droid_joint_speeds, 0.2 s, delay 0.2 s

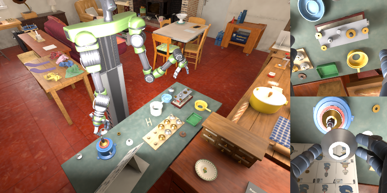R joints 23 -2 138 -30 -105 -147, 370 -399 1025, 0 0 -100, -30 95 0, 51, tips 0 -35 145, 12 34 147, -12 34 146. L joints 35 9 133 -23 -106 -158, 385 480 1067, 0 0 -100, 34 94 0, 126, tips 0 75 145, 12 -74 147, -12 -74 147. Torso joints 666. Base. Camera 1036 -610 1875, -55 51 -66, 70 71 -3

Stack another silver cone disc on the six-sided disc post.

[0.00, -0.16, -0.27, -0.02, 0.35, 0.24, 0.71, 0.000, 0.000, 0.000, 0.000, 0.000, 0.000, 0.000, 0.000, 0.000, 0.00, 0.00, 0.00, 0.00, 0.00, 0.00, 0.00, 0.000, 0.000, 0.000, 0.000, 0.000, 0.000, 0.000, 0.000, 0.000, 0.000, 0.000, 0.000, 0.00]
